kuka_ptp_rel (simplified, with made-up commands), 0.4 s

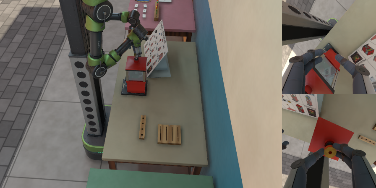R joints -41 -15 131 39 -103 116, 246 13 331, 1 -1 -100, 48 -88 1, 20, tips 0 -18 144, 12 18 146, -12 21 146. L joints -11 -40 137 -13 -85 -131, 198 181 268, -29 -25 -92, 72 58 -39, 32, tips 0 25 145, 12 -24 146, -12 -24 147. Torso joints 827. Base. Camera 405 -1455 1538, -6 67 -74, 100 9 0

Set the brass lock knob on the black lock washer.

R: PTP_REL {A1 -0.01, A2 -0.34, A3 -1.34, A4 -0.22, A5 1.31, A6 -1.07}
R: GRIP(4.8)
R: SET_thumb({thumb_x 0.0, thumb_y -0.9, thumb_z 1.0})
R: SET_middle({middle_x 0.0, middle_y -0.4, middle_z -1.1})
L: GRIP(31.6)
